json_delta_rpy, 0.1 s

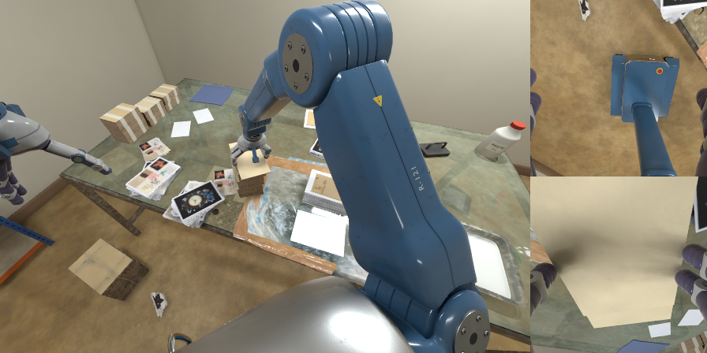R 642 -215 231, 28 -2 -96, 20 98 4, 101, tips 0 -61 146, 12 59 146, -12 56 147. L 546 225 447, 0 0 -100, 0 -100 0, 126, tips 0 75 145, 12 -74 147, -12 -74 147. Camera 148 -33 768, 57 -28 -78, -43 -90 1

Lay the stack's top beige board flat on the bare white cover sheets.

{"right": {"position": {"x": -4.1, "y": 0.4, "z": 0.0}, "grip": 0.77}}
